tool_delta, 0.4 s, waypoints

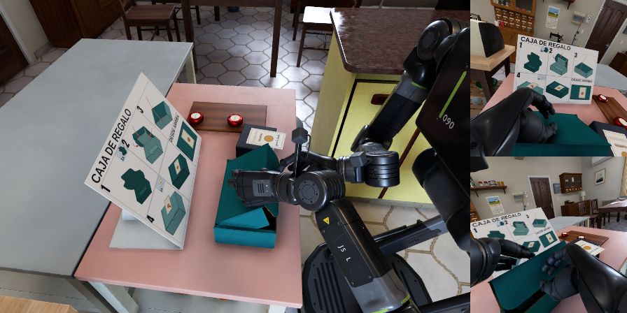R 106 555 455, -75 61 -24, -45 -20 87, 14, tips 15 32 124, 23 61 125, 6 61 125, -10 40 66, -21 39 59. L 19 533 460, -11 67 74, 99 0 14, 13, tips 15 -33 124, 24 -61 125, 6 -61 125, -10 -41 65, -22 -39 59. Base. Camera 687, -1 71 70, 100 2 0

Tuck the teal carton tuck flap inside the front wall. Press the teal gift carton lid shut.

R483497517500500500501t500500500i500501500m500500500r500500500l500500500 L491509505500500500501t500501501i500500500r500500500l500500500 B500500500
